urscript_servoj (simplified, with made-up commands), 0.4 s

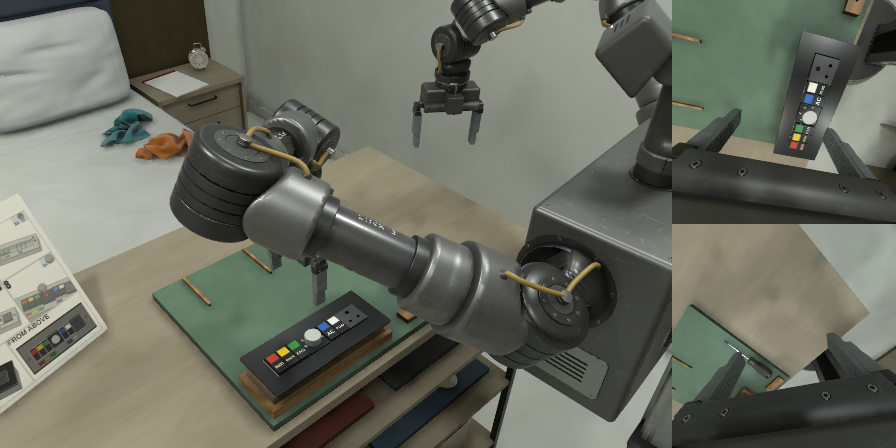R joints 137 19 -130 105 -58 37 -151, 510 -189 251, 0 0 -100, -62 -78 0, 110. L joints 123 38 -118 118 -72 19 73, 469 275 172, 0 -1 -100, -100 7 0, 110. Torso joints 686. Base. Camera -124 779 848, 57 -58 -59, -71 -70 0
right: servoj([2.3831, 0.3324, -2.2676, 1.8312, -1.0042, 0.6392, -2.6288])
right: rq_move(0)
left: servoj([2.1422, 0.6696, -2.0530, 2.0626, -1.2617, 0.3386, 1.2666])
left: rq_move(0)
set_torso([0.686])
set_base([0.000, 0.000, 0.0000])

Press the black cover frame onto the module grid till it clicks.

halt
